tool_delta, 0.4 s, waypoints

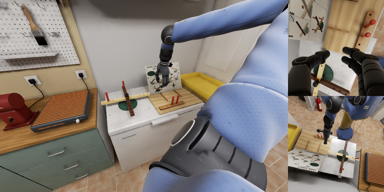R 133 369 707, -1 96 27, 51 24 -82, 34, tips 0 -29 177, 15 27 178, -15 27 178. Base. Head -49 35. Camera 589, 0 58 82, 100 0 0

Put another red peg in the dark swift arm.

R566614545471487515499t500501500i500499500m500499500 B500500500
